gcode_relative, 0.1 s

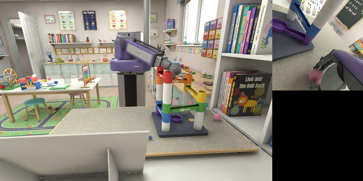R 392 324 64, 0 0 -100, 65 -76 0, 29, tips 15 25 122, 24 69 123, 6 70 123, -8 29 70, -16 30 60. Base. Camera 1247 318 415, -94 -18 -30, -18 98 -2

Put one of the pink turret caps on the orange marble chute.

G91 G1 X4.0 Y5.0 Z17.0 A0.1 B0.0 C1.5 S13.9
M100 (thumb) 0.2 0.8 -1.0
M100 (ring) 0.1 -0.3 -1.2
